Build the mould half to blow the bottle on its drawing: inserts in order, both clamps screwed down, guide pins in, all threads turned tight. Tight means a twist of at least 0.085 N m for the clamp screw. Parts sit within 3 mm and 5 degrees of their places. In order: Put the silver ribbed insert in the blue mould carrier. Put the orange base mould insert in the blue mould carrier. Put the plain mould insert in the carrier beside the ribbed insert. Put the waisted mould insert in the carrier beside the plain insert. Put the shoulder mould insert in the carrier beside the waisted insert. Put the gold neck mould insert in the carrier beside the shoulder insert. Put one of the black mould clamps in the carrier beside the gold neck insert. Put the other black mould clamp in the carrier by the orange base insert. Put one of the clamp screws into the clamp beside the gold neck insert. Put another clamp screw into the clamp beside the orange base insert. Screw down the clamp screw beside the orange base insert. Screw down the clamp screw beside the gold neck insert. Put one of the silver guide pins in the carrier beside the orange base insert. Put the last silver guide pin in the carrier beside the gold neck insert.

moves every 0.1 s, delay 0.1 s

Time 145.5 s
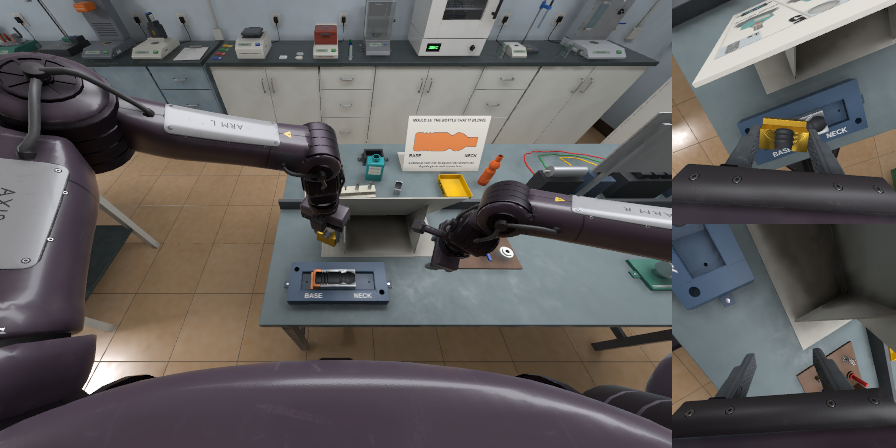C553 R569638330505594534533467588070e625544271 L499632337505600505584498445056e432531309 E500553

L524525484501531497500
L524525484502531496500
L525524482502532496500
L524524482503532497500
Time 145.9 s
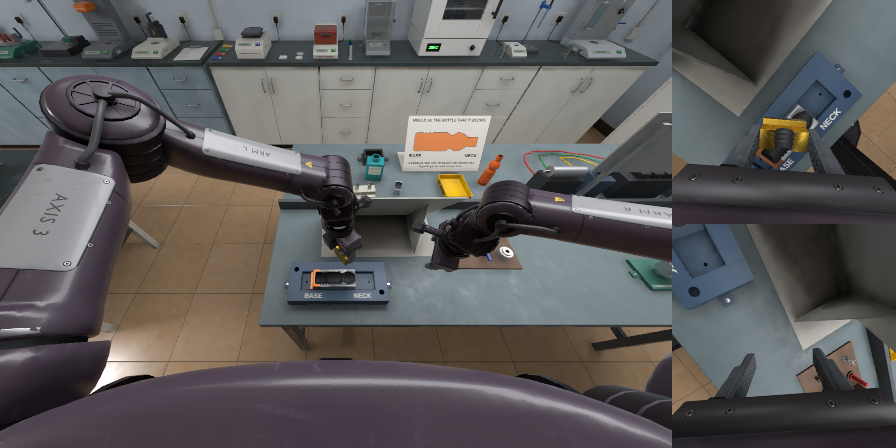C553 R569638330505594534533467588070e625544271 L511644330512599502547496412056e440536311 E500553

L524524483503530497500
L521521485503526496500
L516516488503522497500e518506500
L510510492502515498500
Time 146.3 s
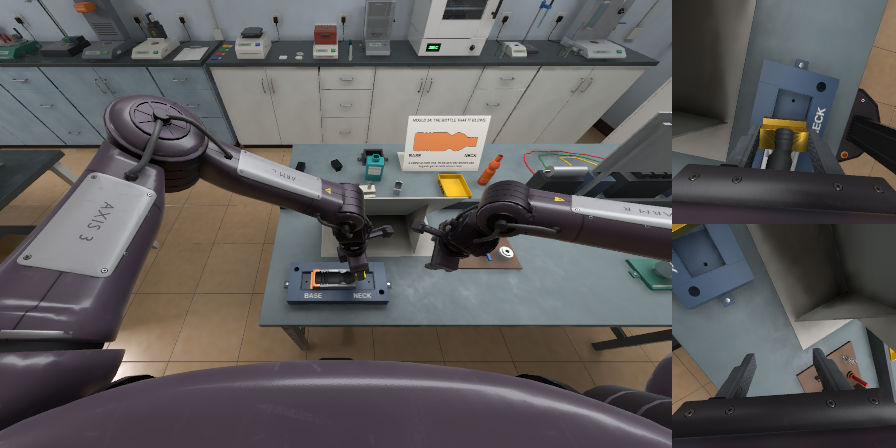C553 R569638330505594534533467588070e624544271 L520655324517599501508500400056e449541312 E500553

L505504495501508498500
L501501497
hold
L499498499500500500500
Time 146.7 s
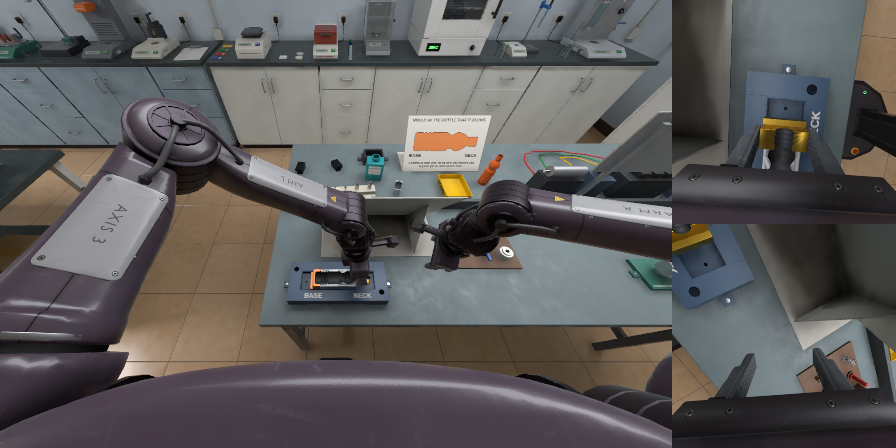C553 R569638330505594534533467588070e624544271 L522656323519598500501500400056e450541312 E500553

hold
hold
L499503498
L499508497
L499513498
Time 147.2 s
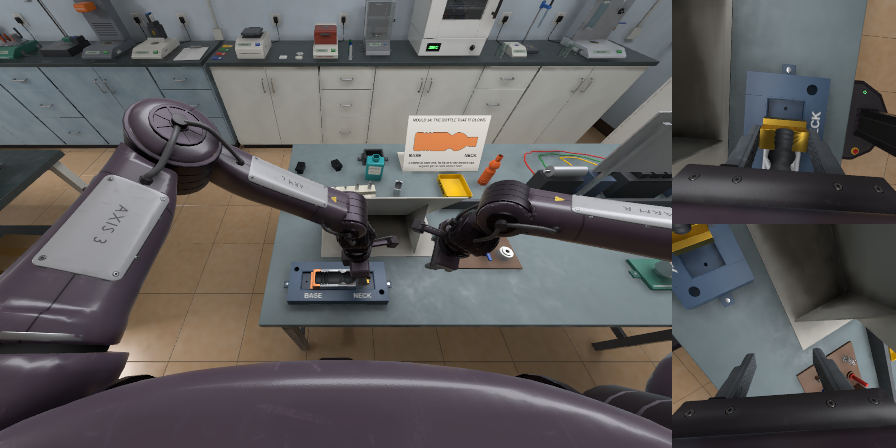C553 R569638330505594534533467588070e624544271 L522658322519598500500500400056e451543312 E500553

L499516499
L498515498
L498511498
L497506499
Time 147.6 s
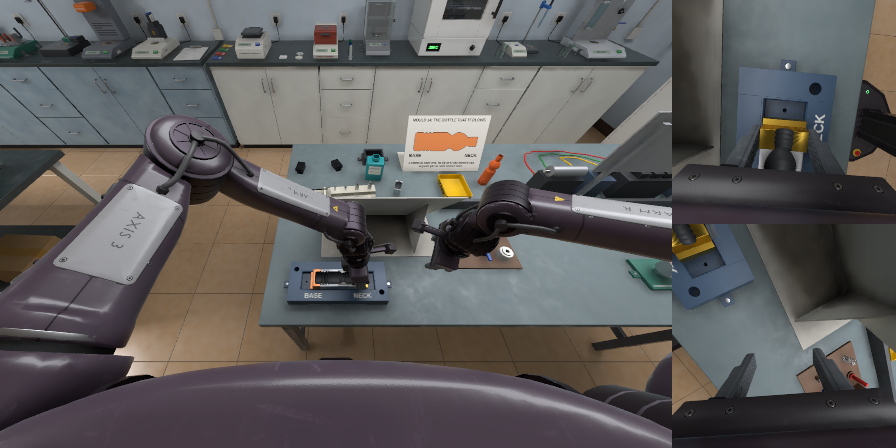C553 R569638330505594534533467588070e624544271 L522665322519598500501500400056e453548312 E500553

L496503499
L496500499
L497499499
hold
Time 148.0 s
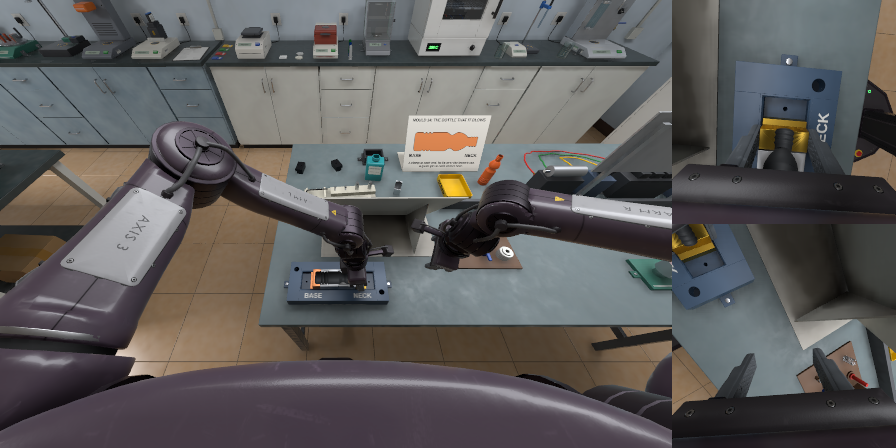C553 R569638330505594534533467588070e624544271 L521667322519598500501500400056e452549312 E500553

hold
hold
L499499499500500501514
hold
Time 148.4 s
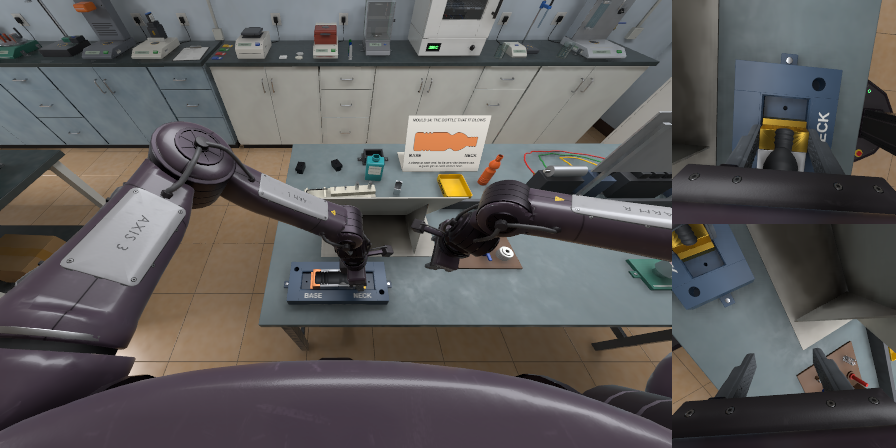C553 R569638330505594534533467588070e624544271 L521667322518598500501500400056e453549312 E500553

hold
hold
hold
hold
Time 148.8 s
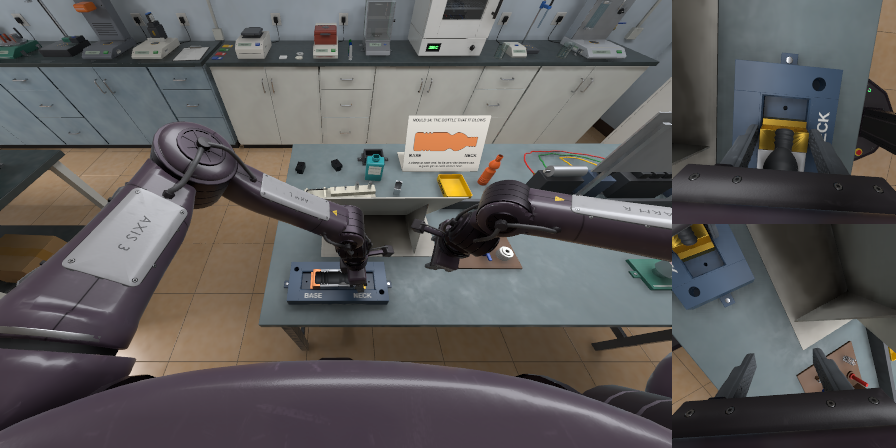C553 R569638330505594534533467588070e624544271 L521667322518598500500500400070e453549312 E500553

hold
hold
R499497499500502501500 L499498499
R500493500500504502500 L499495499
R502486501501509503500 L498490499
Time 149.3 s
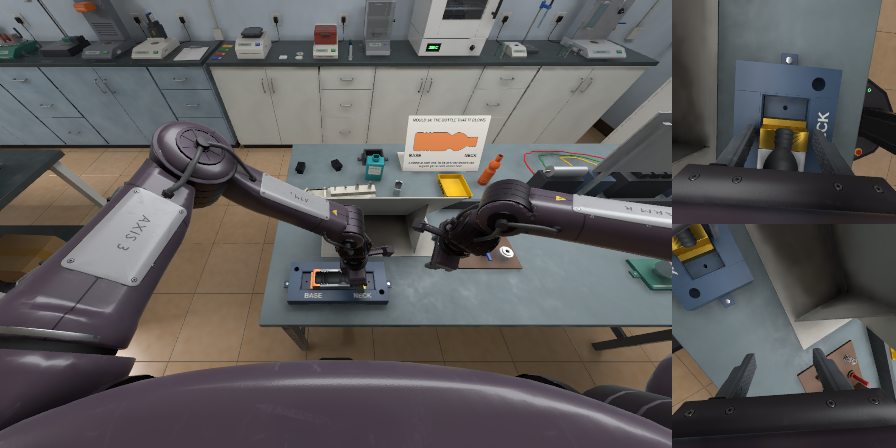C553 R569637330504594534536467587070e625544271 L521666322518598500500500400070e452548312 E500553

R503477501501515505500 L496485499
R504470502501520507500 L490481499501497500500
R505464503501524508500 L481478501501493501500
R505462503501527509500 L470476501502490502500
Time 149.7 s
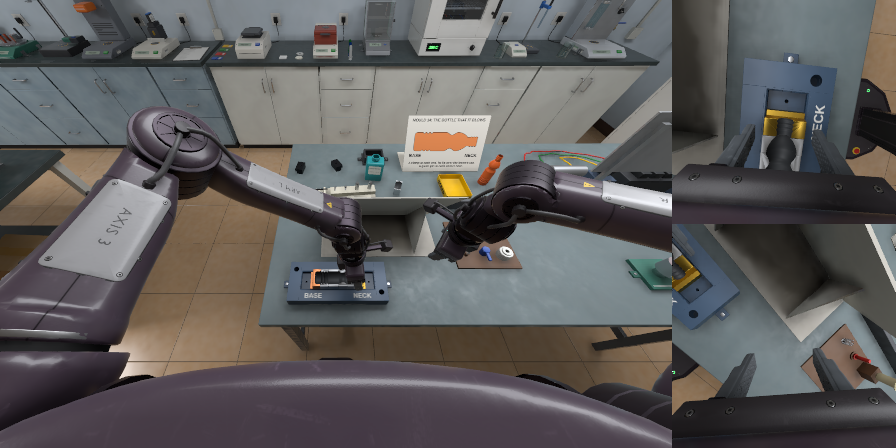C553 R571625331505594534563471572070e626542267 L516658323517599502506501400070e447542312 E500553

R505462504502528510500 L458475502503486502500
R506463504502527509500e501490495 L451476504503484502500
R506463503501527509500e499486496 L448477504503483503500e455486491
R505466503501525509500e498483497 L446479504504482503500e453492487
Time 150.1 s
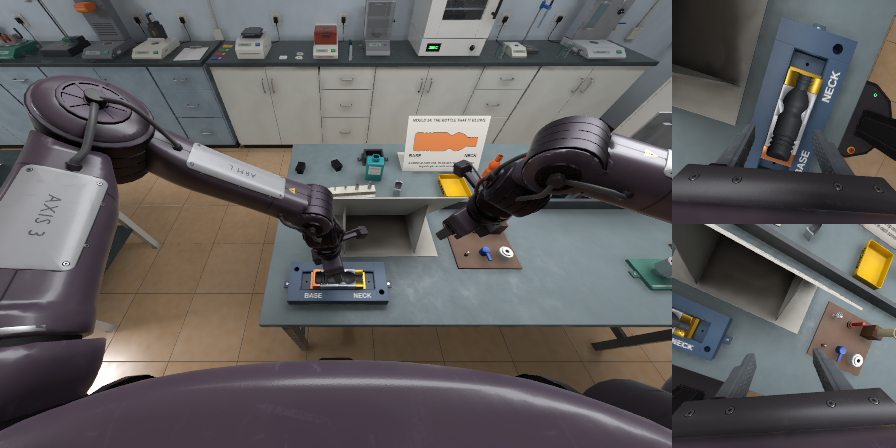C553 R575608334505594534591482538070e627537264 L496648324512599510529507404070e428534309 E500553

R504472503501521508500e498483497 L446481504504481502500e453493483
R503479502501516505500e497485498 L446484504504481501500e452501481
R502488500500510503500e497490500 L446487504505482501500e453503477
R500494500500504501500e498494501 L445490503505482501500e457502474
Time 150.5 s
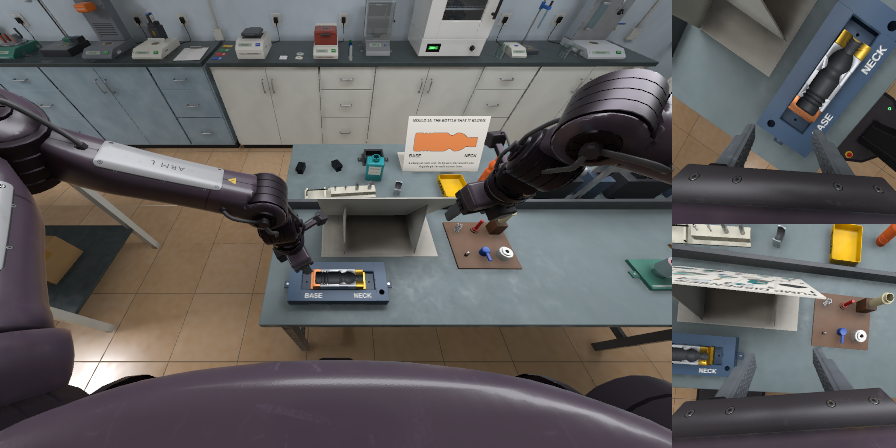C553 R577599335505594534599490513070e627532262 L472641327506598520555513418070e406533299 E500553

R500497500500501500500 L446492504505482501500e457508470
L446494504505482500500e458514466
L446497503506483499500e460519461
L451499503506484500500e467518463
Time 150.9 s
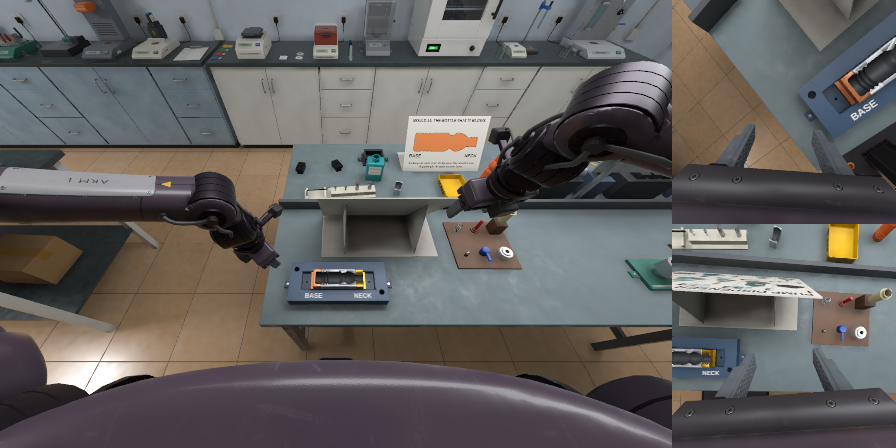C553 R577599335505594533599491512070e627531262 L448638329500596529575519437070e387538283 E500553

L458500502505486500500
L470500502504490499500
L483500502502494500500e491508484
L492500500501497500500e496508494
